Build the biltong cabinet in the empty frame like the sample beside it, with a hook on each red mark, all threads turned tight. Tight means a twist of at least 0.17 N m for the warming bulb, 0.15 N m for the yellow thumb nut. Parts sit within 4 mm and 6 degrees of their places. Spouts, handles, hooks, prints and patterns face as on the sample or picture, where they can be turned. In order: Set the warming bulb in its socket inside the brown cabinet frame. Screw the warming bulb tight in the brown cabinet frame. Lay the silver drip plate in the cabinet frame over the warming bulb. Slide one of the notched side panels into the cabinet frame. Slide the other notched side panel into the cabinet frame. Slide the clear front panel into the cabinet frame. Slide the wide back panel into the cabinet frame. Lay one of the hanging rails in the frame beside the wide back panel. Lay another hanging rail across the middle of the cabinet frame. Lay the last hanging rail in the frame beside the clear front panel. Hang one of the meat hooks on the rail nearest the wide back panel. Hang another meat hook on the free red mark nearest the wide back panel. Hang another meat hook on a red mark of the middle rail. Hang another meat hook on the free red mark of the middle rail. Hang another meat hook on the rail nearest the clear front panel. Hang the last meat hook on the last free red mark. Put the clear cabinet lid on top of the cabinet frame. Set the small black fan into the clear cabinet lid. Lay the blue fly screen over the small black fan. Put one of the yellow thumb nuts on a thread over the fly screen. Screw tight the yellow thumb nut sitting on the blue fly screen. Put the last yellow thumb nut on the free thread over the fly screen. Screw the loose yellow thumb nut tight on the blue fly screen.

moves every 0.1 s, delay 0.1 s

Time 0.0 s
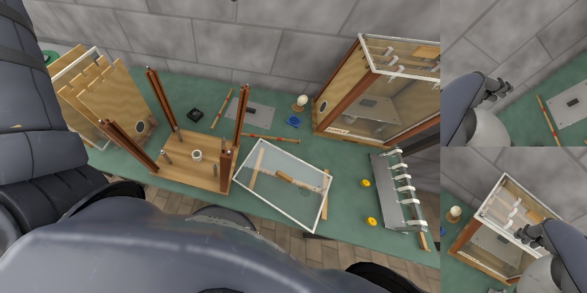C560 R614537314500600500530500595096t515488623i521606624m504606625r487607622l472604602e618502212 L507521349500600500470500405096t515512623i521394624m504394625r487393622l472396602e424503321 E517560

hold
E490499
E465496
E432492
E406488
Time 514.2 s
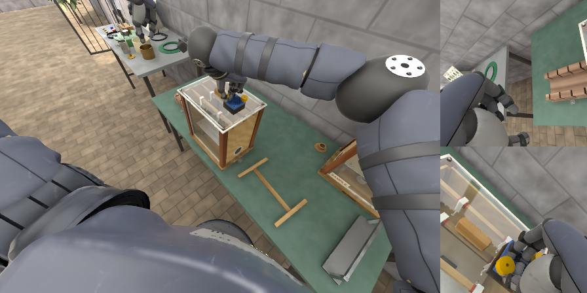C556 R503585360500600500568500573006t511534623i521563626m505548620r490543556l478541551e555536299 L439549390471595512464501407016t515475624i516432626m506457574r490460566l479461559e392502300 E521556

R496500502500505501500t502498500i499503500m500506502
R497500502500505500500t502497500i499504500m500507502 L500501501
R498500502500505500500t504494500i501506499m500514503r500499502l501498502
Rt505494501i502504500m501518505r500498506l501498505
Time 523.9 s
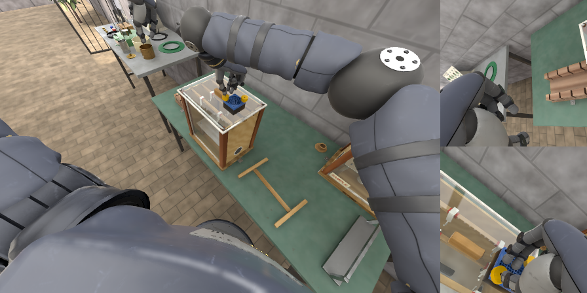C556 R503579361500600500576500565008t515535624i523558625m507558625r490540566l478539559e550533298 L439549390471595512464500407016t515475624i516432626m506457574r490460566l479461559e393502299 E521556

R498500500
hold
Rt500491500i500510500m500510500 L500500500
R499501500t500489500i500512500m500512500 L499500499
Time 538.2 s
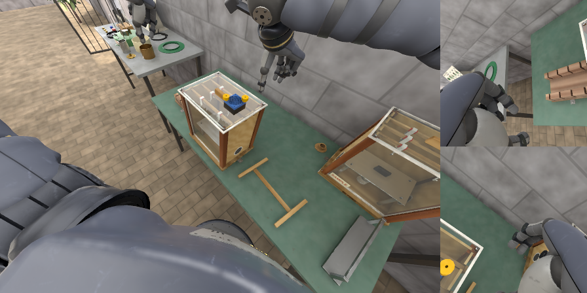C556 R533564349500600500576500565060t515509624i524584625m507584625r490540566l479539559e581518287 L439549390471595512464500407016t515475624i516432626m506457574r490460566l479461559e393502300 E521556

hold
hold
hold
hold
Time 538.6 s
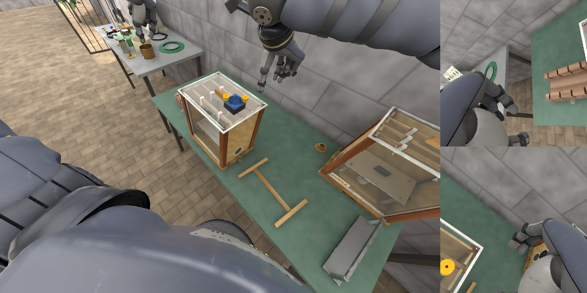C556 R533564349500600500576500565060t515509624i524584625m507584625r490540566l479539559e581518287 L439549390471595512464500407016t515475624i516432626m506457574r490460566l479461559e393502299 E521556

done
